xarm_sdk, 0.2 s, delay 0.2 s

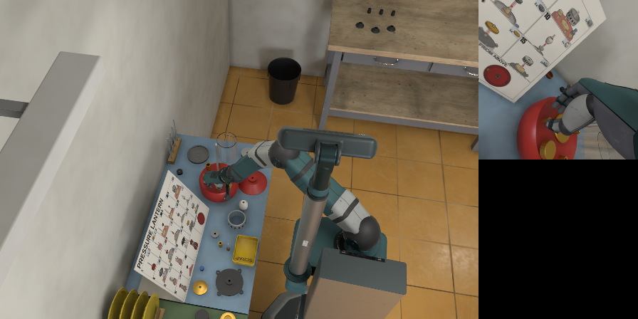R 340 557 111, 21 -4 -98, 20 98 0, 23, tips 15 28 125, 21 66 125, 4 65 125. Base. Camera -653 230 1763, 57 13 -81, 21 -98 0
arm.set_servo_cartesian([340.3, 557.1, 111.4, 179.9, 12.1, 168.5])
arm.set_gripper_position(201)
arm.move_thumb(14.8, 27.7, 124.5)
arm.move_index(21.4, 65.6, 125.3)
arm.move_middle(4.2, 65.3, 125.1)
base.move(0.0, 0.0, 0.0)

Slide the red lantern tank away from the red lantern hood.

arm.set_servo_cartesian([337.2, 533.7, 110.1, 180.0, 12.1, 167.8])
arm.set_gripper_position(686)
arm.move_thumb(14.8, 0.0, 124.6)
arm.move_index(21.4, 93.6, 125.3)
arm.move_middle(4.2, 92.5, 125.5)
